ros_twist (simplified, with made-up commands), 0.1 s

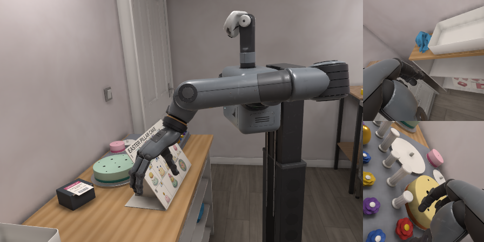R 313 -732 91, 13 -15 -98, 93 36 7, 30, tips 17 15 124, 26 77 125, 6 44 75, -13 41 66. L 463 462 327, 0 0 -100, -91 -42 0, 96, tips 17 13 122, 29 -106 123, 6 -107 125, -18 -107 121. Base. Camera 443 1119 671, -9 -95 -29, -99 11 -8

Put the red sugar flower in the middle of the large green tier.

right_twist: {linear: {x: 0.003, y: -0.004, z: -0.109}, angular: {x: 0.00, y: 0.00, z: 0.00}}
right_gripper: {position: 0.028}
right_thumb: {thumb_x: 0.001, thumb_y: 0.019, thumb_z: 0.000}
right_index: {index_x: 0.001, index_y: -0.012, index_z: 0.000}
right_middle: {middle_x: 0.000, middle_y: 0.000, middle_z: 0.000}
right_ring: {ring_x: 0.000, ring_y: 0.000, ring_z: 0.000}
left_twist: {linear: {x: 0.000, y: 0.000, z: 0.000}, angular: {x: 0.00, y: 0.00, z: 0.00}}
left_gripper: {position: 0.096}
left_thumb: {thumb_x: 0.000, thumb_y: 0.000, thumb_z: 0.000}
left_index: {index_x: 0.000, index_y: 0.000, index_z: 0.000}
left_middle: {middle_x: 0.000, middle_y: 0.000, middle_z: 0.000}
left_ring: {ring_x: 0.000, ring_y: 0.000, ring_z: 0.000}
cmd_vel: {linear: {x: 0.000, y: 0.000}, angular: {z: 0.00}}
